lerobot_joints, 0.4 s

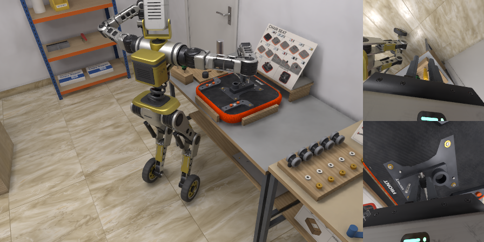R joints 94 87 -101 117 -93 84 -24, 341 -394 154, -1 -1 -100, -81 59 1, 15. L joints 98 78 -68 121 108 -114 -32, 317 331 331, 0 0 -100, 98 18 0, 26. Torso joints 394. Base. Camera -1185 -997 1127, 63 46 -62, 54 -84 -7
{"right_j1.pos": 94.2, "right_j2.pos": 86.9, "right_j3.pos": -101.4, "right_j4.pos": 116.7, "right_j5.pos": -93.0, "right_j6.pos": 84.4, "right_j7.pos": -23.7, "right_grip.pos": 14, "left_j1.pos": 97.9, "left_j2.pos": 78.2, "left_j3.pos": -67.8, "left_j4.pos": 121.4, "left_j5.pos": 108.0, "left_j6.pos": -114.3, "left_j7.pos": -32.5, "left_grip.pos": 23, "t1.pos": 394.1, "forward.pos": 0.0, "left.pos": 0.0, "turn_left.pos": 0.0}

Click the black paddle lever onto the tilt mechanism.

{"right_j1.pos": 91.5, "right_j2.pos": 83.7, "right_j3.pos": -102.8, "right_j4.pos": 115.1, "right_j5.pos": -94.9, "right_j6.pos": 79.8, "right_j7.pos": -28.4, "right_grip.pos": 0, "left_j1.pos": 97.9, "left_j2.pos": 78.2, "left_j3.pos": -67.8, "left_j4.pos": 121.4, "left_j5.pos": 108.0, "left_j6.pos": -114.3, "left_j7.pos": -32.5, "left_grip.pos": 23, "t1.pos": 394.1, "forward.pos": 0.0, "left.pos": 0.0, "turn_left.pos": 0.0}
